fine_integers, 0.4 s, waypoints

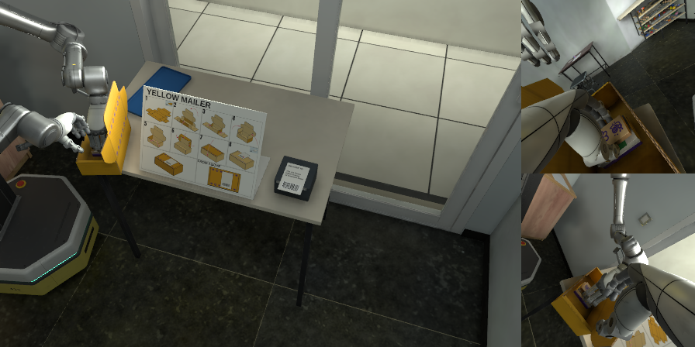R 548 -143 992, 24 15 -96, -24 97 9, 44, tips 14 20 134, 25 81 136, 7 81 136, -11 82 132. L 541 -12 837, 4 -1 -100, -5 100 -2, 35, tips 14 -24 134, 25 -75 135, 6 -76 135, -11 -75 131. Base. Camera 1190 -1081 2090, -5 61 -79, 100 7 -1
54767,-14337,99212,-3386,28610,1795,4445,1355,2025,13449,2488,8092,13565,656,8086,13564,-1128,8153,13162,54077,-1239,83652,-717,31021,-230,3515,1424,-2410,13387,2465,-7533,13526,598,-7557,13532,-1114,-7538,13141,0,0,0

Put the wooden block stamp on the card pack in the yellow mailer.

54796,-14343,99224,-3389,28615,1781,4445,1368,2017,13451,2486,8096,13563,651,8009,13567,-1126,8156,13159,54112,-1181,83688,-718,31038,-170,3807,1420,-2287,13386,2467,-7582,13575,601,-7710,13557,-1114,-7590,13192,-1,-6,-2
